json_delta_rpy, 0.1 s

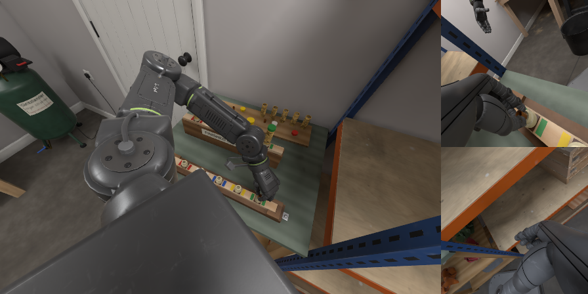R 263 -330 105, -14 87 -48, 76 -21 -62, 81, tips 13 -10 103, 18 89 104, 3 90 105, -11 90 102, -24 88 86. L 321 147 67, 0 1 -100, 0 100 1, 3, tips 13 -31 105, 21 -47 106, 5 -46 106, -8 -35 48, -18 -34 44. Base. Head 53 53. Camera 96 59 594, 36 49 -80, 80 -60 0

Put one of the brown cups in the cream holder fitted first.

{"left": {"position": {"x": 0.0, "y": 0.0, "z": -0.5}, "grip": 0.00, "thumb": {"thumb_x": -0.6, "thumb_y": 3.2, "thumb_z": 1.2}, "index": {"index_x": 0.2, "index_y": -2.9, "index_z": 1.9}, "middle": {"middle_x": 0.0, "middle_y": -1.0, "middle_z": 0.7}}}
